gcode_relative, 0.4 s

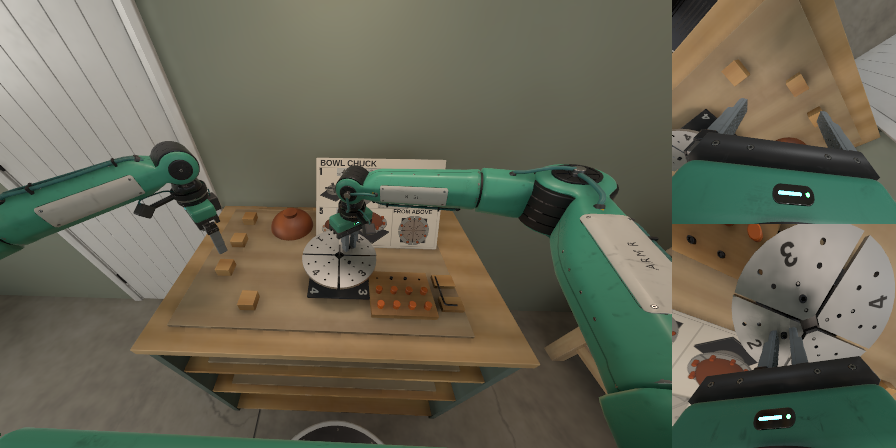R 596 -19 114, 1 1 -100, -57 82 1, 16. L 546 342 186, -1 0 -100, 70 71 0, 104. Base. Camera 140 5 603, 75 3 -66, 3 -100 0

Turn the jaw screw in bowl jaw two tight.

T1 G91 G1 X-0.1 Y-0.1 Z-0.4 A-0.1 B0.2 C0.4 S0.3
